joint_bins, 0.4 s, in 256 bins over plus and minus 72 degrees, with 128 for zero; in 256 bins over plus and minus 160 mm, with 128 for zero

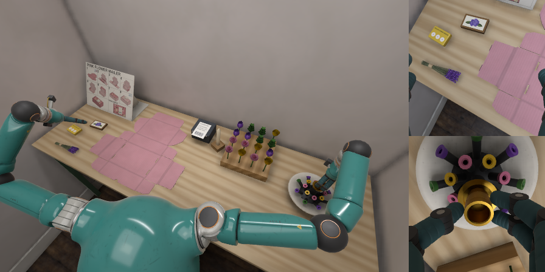R joints 120 125 -91 73 103 -99 -164, 320 -695 147, 0 1 -100, -76 65 1, 27, tips 0 -22 145, 12 22 146, -12 22 146. L joints 32 98 44 114 -98 106 -63, 457 465 302, 60 23 -77, 8 -97 -23, 126, tips 0 75 145, 12 -74 147, -12 -74 147. Torso joints 368. Base. Camera -89 -236 898, 64 8 -76, 10 -100 -2

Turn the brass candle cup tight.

128 128 128 128 128 128 131 18 128 130 128 128 126 128 128 128 128 128 128 128 128 128 128 128 255 128 128 128 128 128 128 128 128 128 128 128 128 128
